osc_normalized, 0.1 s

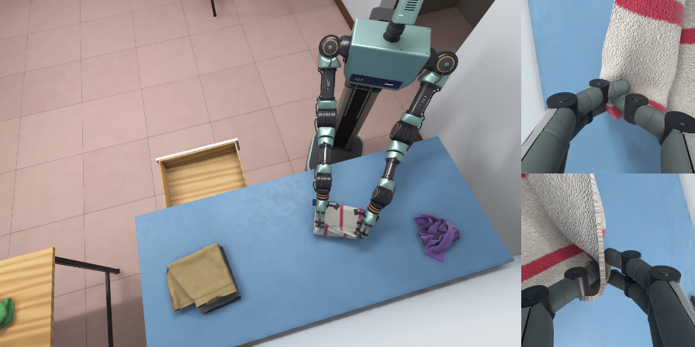R 763 -96 884, 68 17 -71, 73 -18 66, 1, tips 0 -14 143, 12 3 147, -12 5 147. L 768 88 877, 67 -20 -72, -74 -14 -65, 0, tips 0 11 142, 12 11 140, -12 -4 147. Base. Camera 1157 -253 2301, -38 -13 -91, -25 97 -4

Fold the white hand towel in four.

[-0.041, 0.004, -0.015, 0.004, 0.036, 0.006, 1.00, 0.000, 0.000, 0.000, 0.000, 0.000, 0.000, 0.000, 0.000, 0.000, -0.035, 0.002, -0.010, -0.003, 0.029, -0.006, 1.00, 0.000, 0.000, 0.000, 0.000, 0.000, 0.000, 0.000, 0.000, 0.000, 0.000, 0.000, 0.000]
